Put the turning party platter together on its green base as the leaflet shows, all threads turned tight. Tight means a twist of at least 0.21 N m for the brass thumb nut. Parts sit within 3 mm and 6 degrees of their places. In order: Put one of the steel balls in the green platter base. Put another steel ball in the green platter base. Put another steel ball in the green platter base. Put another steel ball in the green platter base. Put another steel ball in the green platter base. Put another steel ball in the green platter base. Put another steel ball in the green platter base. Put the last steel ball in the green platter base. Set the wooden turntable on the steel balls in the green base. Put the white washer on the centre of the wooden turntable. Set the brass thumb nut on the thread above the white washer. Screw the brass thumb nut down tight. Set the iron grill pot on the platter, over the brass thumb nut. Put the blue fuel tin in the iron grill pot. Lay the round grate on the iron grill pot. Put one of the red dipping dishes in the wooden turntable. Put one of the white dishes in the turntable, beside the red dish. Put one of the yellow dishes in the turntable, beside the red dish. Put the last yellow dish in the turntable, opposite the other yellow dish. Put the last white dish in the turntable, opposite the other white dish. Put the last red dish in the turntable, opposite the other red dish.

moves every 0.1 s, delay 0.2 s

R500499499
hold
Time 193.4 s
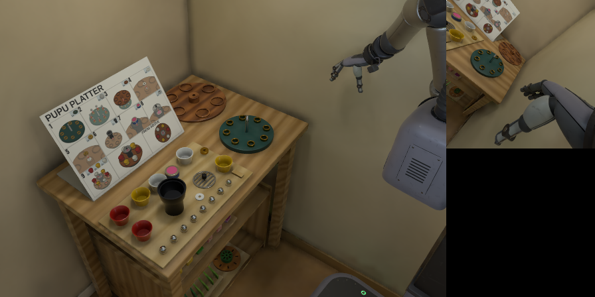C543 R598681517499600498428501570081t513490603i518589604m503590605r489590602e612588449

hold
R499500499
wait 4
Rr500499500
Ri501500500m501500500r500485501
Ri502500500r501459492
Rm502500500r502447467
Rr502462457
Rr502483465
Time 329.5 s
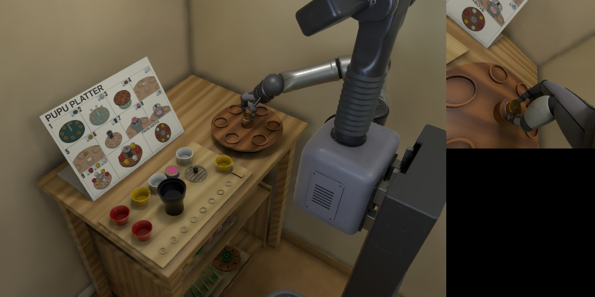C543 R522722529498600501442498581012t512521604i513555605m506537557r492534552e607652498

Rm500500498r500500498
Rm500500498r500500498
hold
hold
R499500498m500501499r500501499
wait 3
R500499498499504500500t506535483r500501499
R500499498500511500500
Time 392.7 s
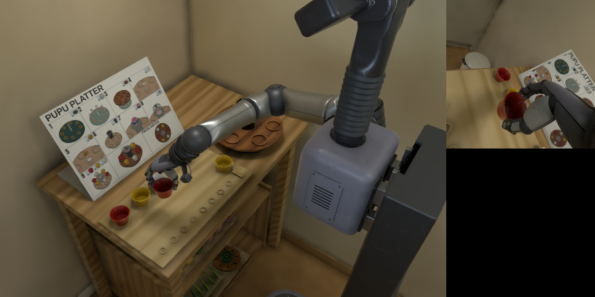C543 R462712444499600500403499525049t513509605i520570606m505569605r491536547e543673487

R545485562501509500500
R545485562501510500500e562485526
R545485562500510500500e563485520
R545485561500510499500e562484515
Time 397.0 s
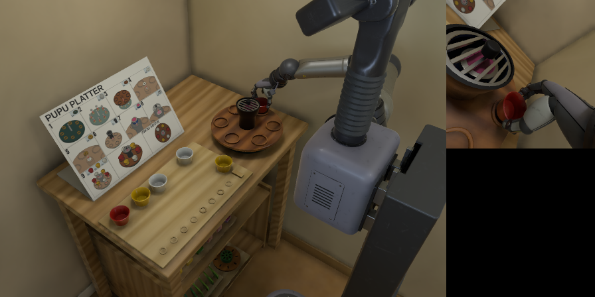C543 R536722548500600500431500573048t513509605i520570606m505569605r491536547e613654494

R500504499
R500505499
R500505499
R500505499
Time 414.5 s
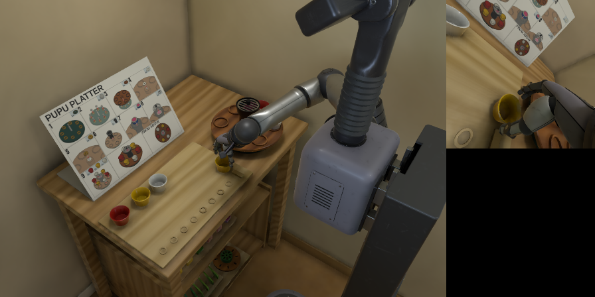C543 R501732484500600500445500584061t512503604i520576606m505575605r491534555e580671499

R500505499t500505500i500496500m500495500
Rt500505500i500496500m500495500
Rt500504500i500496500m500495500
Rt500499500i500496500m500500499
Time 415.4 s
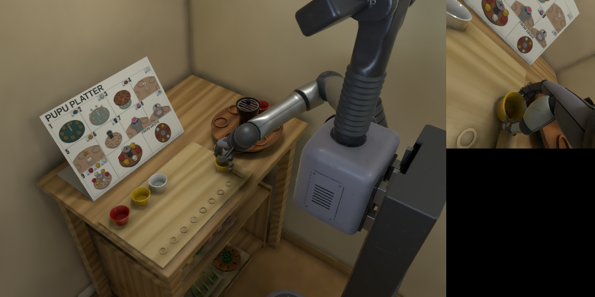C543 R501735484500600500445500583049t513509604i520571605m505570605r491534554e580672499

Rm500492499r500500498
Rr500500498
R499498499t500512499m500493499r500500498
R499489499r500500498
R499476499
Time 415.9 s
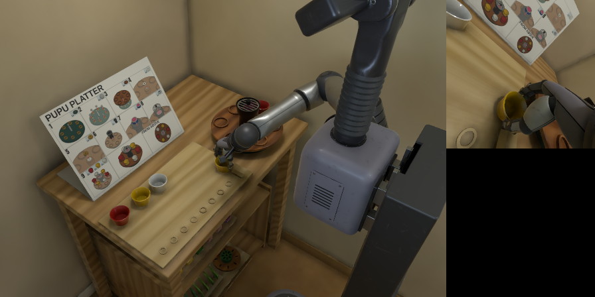C543 R501735484500600500445500584048t513509604i520570605m505569605r491534551e580672499

R500459500500502500500r500501498
R501445501500503500500e503481505
R501434503500506500500e501478505
R501428505500509500500r500501498e498476505
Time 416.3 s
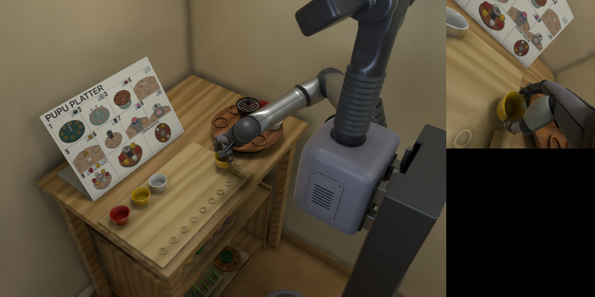C543 R501725484500600500446500584048t513509604i520570605m505569605r491535549e580668500

R502427510501512500500e497474505
R503430518501514500500e497473504
R506444533500515500500e506477503
R509460548500516500500e514483502
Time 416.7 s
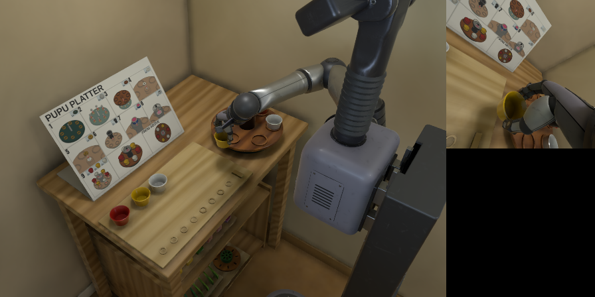C543 R502701488500600500458500591048t513509604i520570605m505569605r491536547e580660502

R511478561500517500500e520490501
R513490568500517500500e520493500
R513497572500517500500e515497499
R513500573500517500500
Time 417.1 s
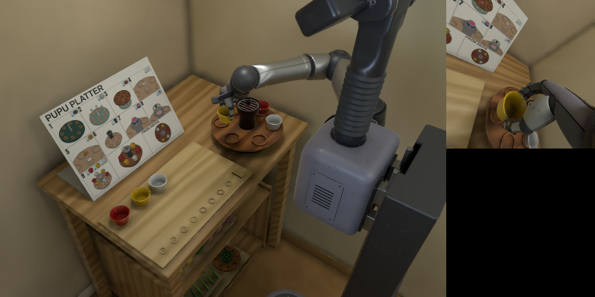C543 R505694507500600500474500597048t513509604i520570605m505569605r491536547e584656502

R513501573501517500500
R513502573501517500500
R513505572501517500500
R513511569501516500500
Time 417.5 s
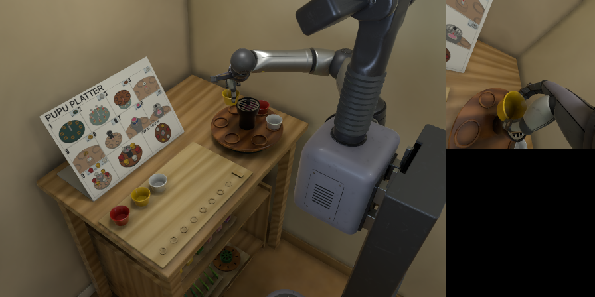C543 R509694527500600499490501599048t513509604i520570605m505569605r491536547e587655502

R511528558501515500500
R508545544501513500500e487516499
R505558527501510500500e488521498
R503561515e488523498
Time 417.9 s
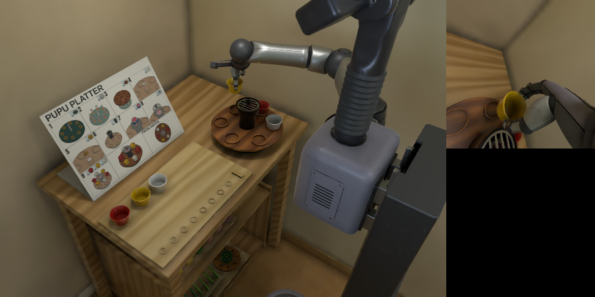C543 R512703548500600499508501600048t513509604i520570605m505569605r491536547e584657502

R501554506
R501542502
R501526499
hold
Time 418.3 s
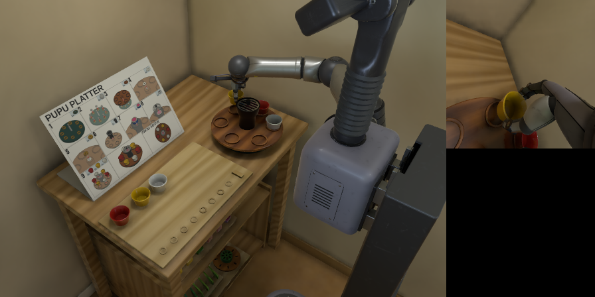C543 R513719551500600500512500599048t513509604i520570605m505569605r491536547e581663501

R500505498500500500500
hold
hold
hold
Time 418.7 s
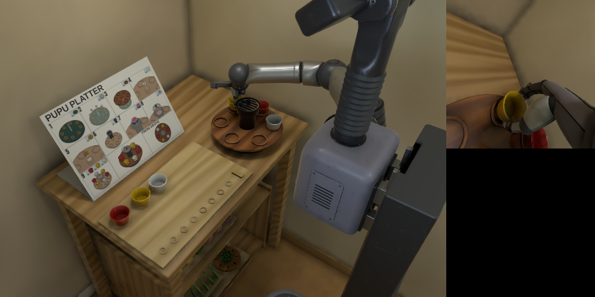C543 R513722551500600500512500599048t513509604i520570605m505569605r491536547e581664501

hold
R500499497
R500499496
R500501496
R501503497
R500504498
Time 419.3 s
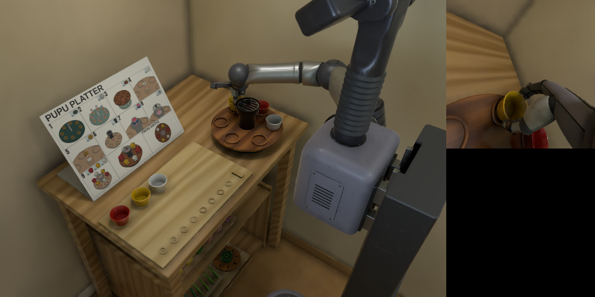C543 R513722550500600500512500599048t513509604i520570605m505569605r491536547e581664501

R500505499
R500505499
R500505499
hold
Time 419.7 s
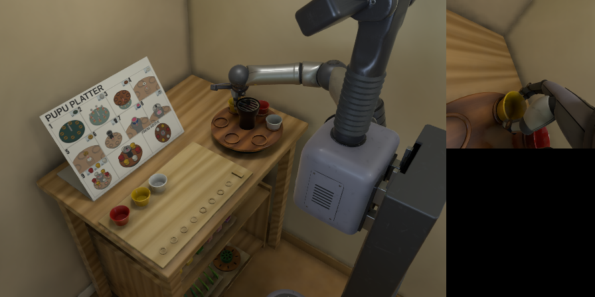C543 R513724550500600500512500599048t513509604i520570605m505569605r491536547e581664501

hold
hold
hold
R500500499t500509499i500496499m500495499
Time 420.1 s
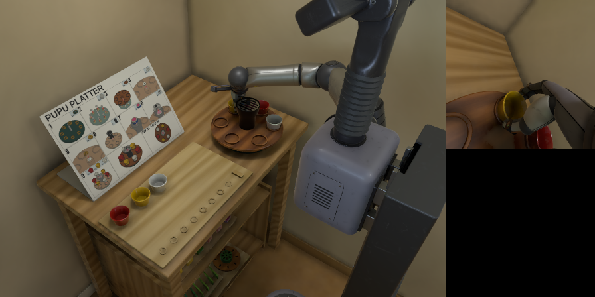C543 R513725550500600500512500599048t513509604i520570605m505569605r491536547e581665501

R500501499t500503500i500499500m500498500
R500502499t500499500i500501500m500501500
Rt500498500i500502500m500502500
R500500499t500497500i500503500m500504500
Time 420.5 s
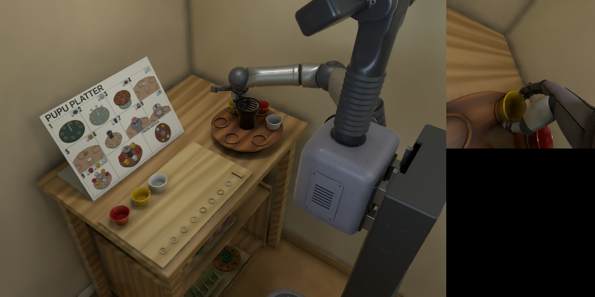C543 R513725550500600500512500599049t512508604i520570605m505569605r491536547e581665501

R500498499t500496500i500505500m500505500
R500493499t500492500i500508500m500509500r500499504
R500487499i500506500
R500473498r500499504
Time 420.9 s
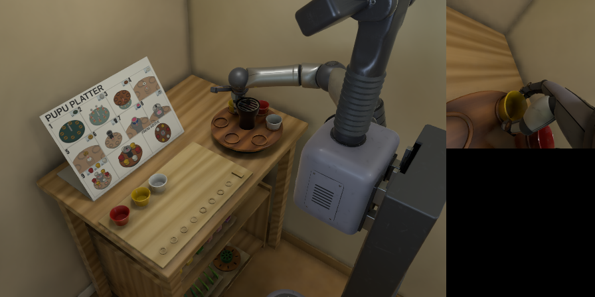C543 R513726550500600500512500599057t512505604i520575605m505574605r491536547e581665501

R498459496500499500500r500499505
R494445490500495500500e506484503
R487439481500492500500e506484502
R477450467500489500500r500500502
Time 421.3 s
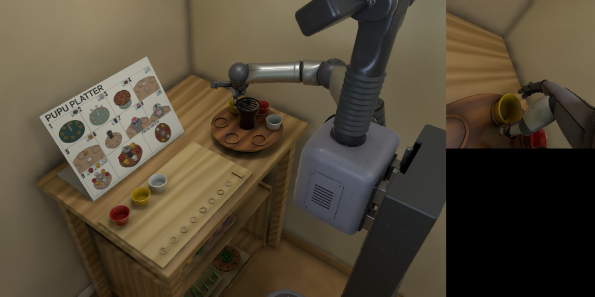C543 R513718549500600500511500599068t512499604i520579605m505580605r491534553e582661502

R467468453500487500500
R459485443500485500500
R455495438500485500500e474505498
R453500436500484500500
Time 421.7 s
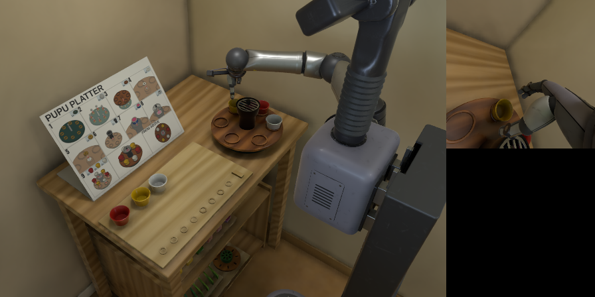C543 R506703540500600500500500600068t512499604i520579605m505580605r491534555e580658502

R454502436500484500500
R454503435500483500500
R454503435500483500500
R453503435500483500500e458507489
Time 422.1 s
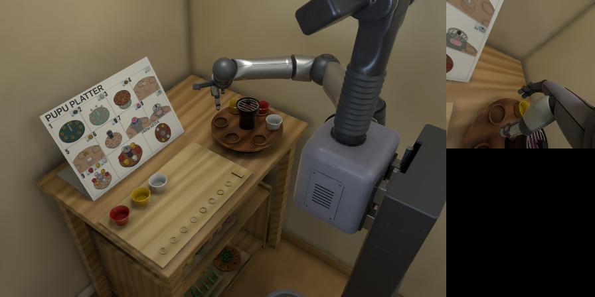C543 R489704518500600500481500598068t512499604i520579605m505580605r491534556e570660501

R453503436500483500500e456508486
R454503436500483500500
R454503435500483500500
R454503435500483500500
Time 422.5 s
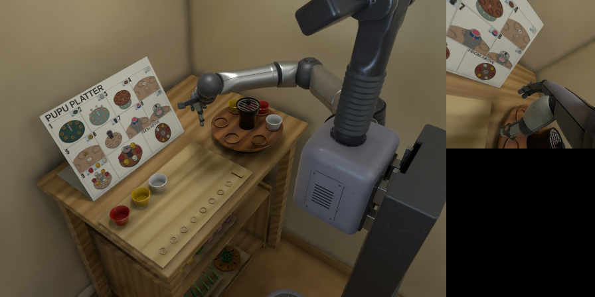C543 R477705501500600500465500594068t512499604i520579605m505580605r491534556e557662497

R454503435500483500500e455505474
R454503435500483500500
R454503435500483501500
R454502435500484501500
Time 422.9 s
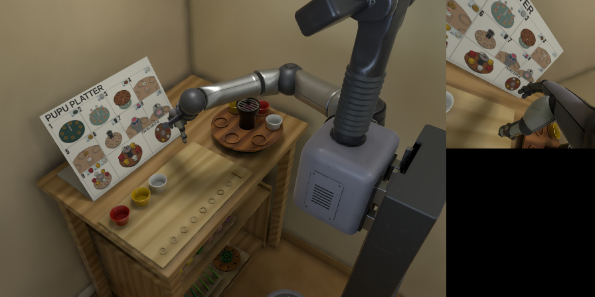C543 R460706479500600500447500585068t512499604i520579605m505580605r491534556e543663490

R454504436500485501500e458503459
R457513440500485500500
R461526446500486500500
R471542459500489500500
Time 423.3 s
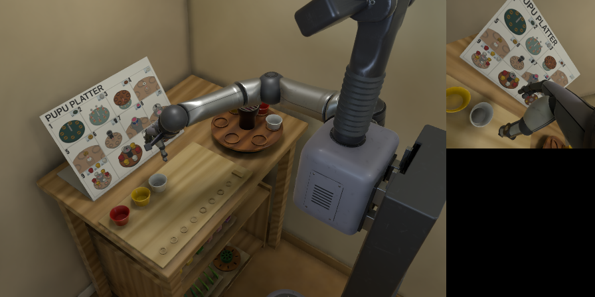C543 R448707462500600500435500576068t512499604i520579605m505580605r491534556e529663478

R481552472500492501500
R491551485500495501500
R497542493
R499527497
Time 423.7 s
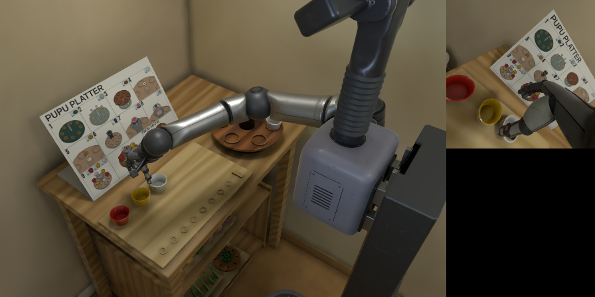C543 R438720450500600500427500568068t512499604i520579605m505580605r491534556e523669468

hold
hold
hold
hold
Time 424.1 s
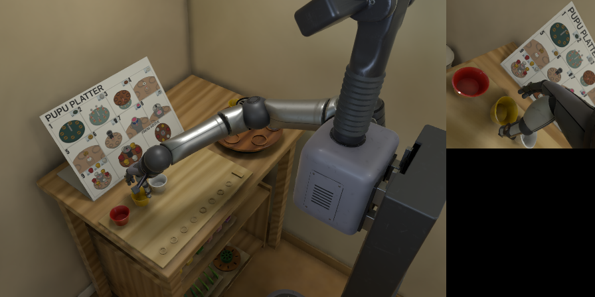C543 R438728449500600500425500567068t512499604i520579605m505580605r491534556e523671466

hold
R501508500t500506500i500495500m500495500e502507498
R501516500e502511496
R501519500i500495500m500495500
R501516499t500505500i500495500m500495500
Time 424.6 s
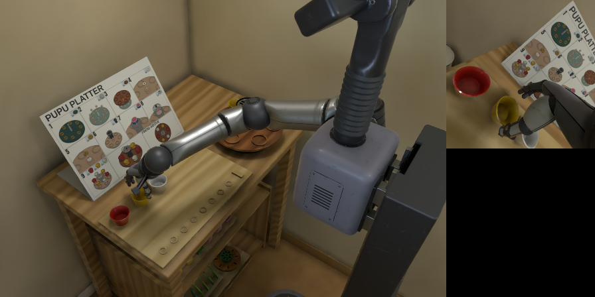C543 R438730449500600500425500567063t512501604i520577605m505577605r491534556e524673465

R501510499t500505500i500495500m500495500
Rt500505500i500495500m500495500
Rt500505500i500495500m500495500
Rt500499500i499500500m500498500
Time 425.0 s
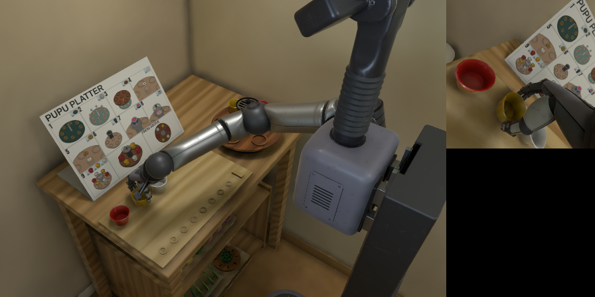C543 R438735449500600500426500567052t512507604i520571605m505571605r491534556e524675464

Rt500505500i500498500
Rt501509500i499496500m500497499r500500498
Rt501513499i500494500m500495499
Rr500500497
Rt501512499i500493499m500494499
Rr500500498
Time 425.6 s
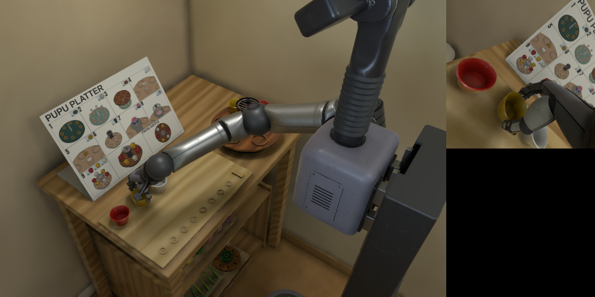C543 R438735449500600500425500567048t513509604i520570605m505570605r491534553e524675464

Rr500500498
Rr500500498
R500497500
R501488500t500512499r500501498
R501475500
R505457502500499500500
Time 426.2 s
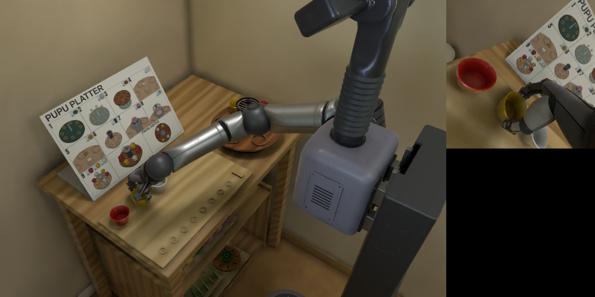C543 R438734449500600500425500567048t513509604i520570605m505569605r491534550e524675465

R510446506500498500500t501512499r500501498e507478524
R524446514500497500500e519479537
R539456524500496500500e532485547
R553472532500496500500e544490553
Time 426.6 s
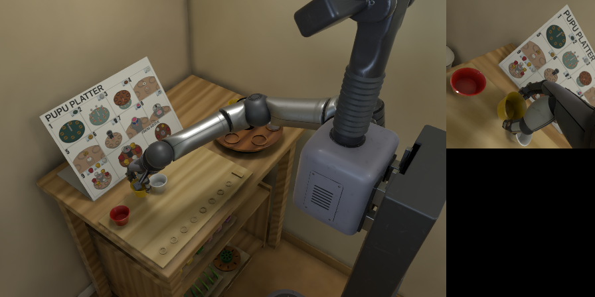C543 R442719451500600500424500565048t512509604i520570605m505569605r491536548e526669471

R561486537500495500500e554495553
R566496539500495499500e562497550
R567501540500495499500e568498545
R568503540500495499500e572497539
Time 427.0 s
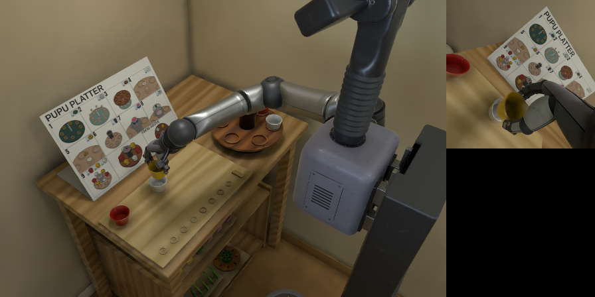C543 R457714461499600500421499562048t512509604i520570605m505569605r491536548e541666487

R568503541500494499500e576494533
R568503541500494499500e579490527
R568503540500494500500e583488520
R568503539500495500500e583486512
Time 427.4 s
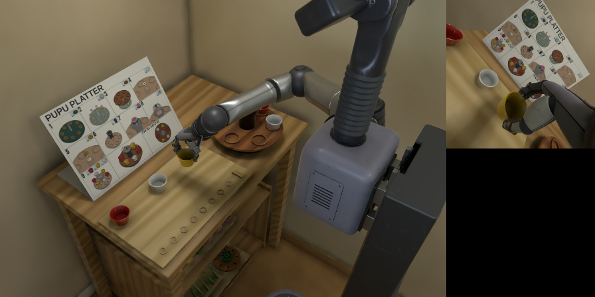C543 R478715474500600500418500557048t512509604i520570605m505569605r491536548e563665499

R567502539500495500500e584485504
R567502540500495499500e582483496
R566502540500495499500
R566502540500495499500
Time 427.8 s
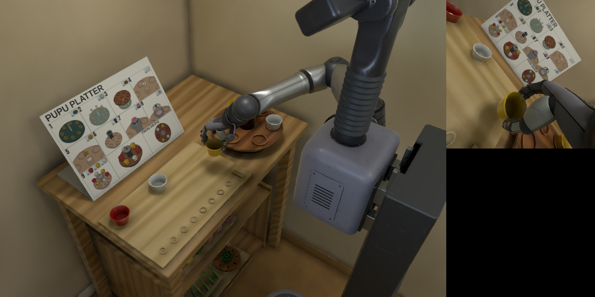C543 R499716487499600500415500552048t512509604i520570605m505569605r491536548e589661501

R566502540500495500500
R564503539500496500500
R559506536500496500500
R545511527
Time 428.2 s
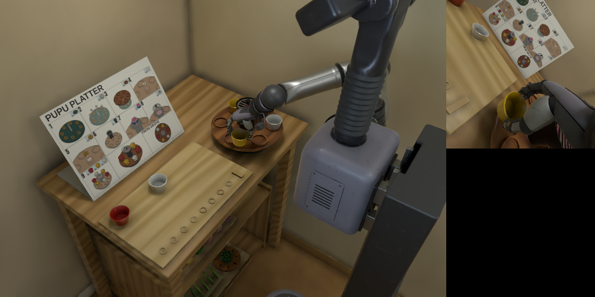C543 R519717499500600500412500547048t512509604i520570605m505569605r491536548e613654495

R530516518
R516514510
hold
hold
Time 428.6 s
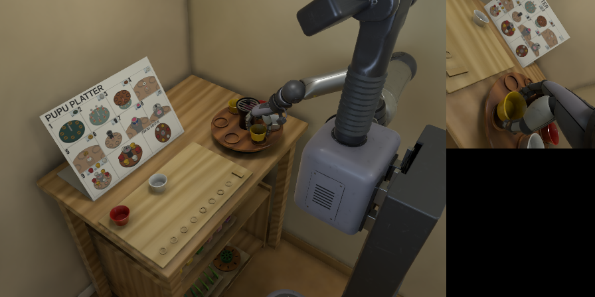C543 R531721506500600500411500545048t512509604i520570605m505569605r491536548e622651489

hold
hold
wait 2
R498500501
R498501501
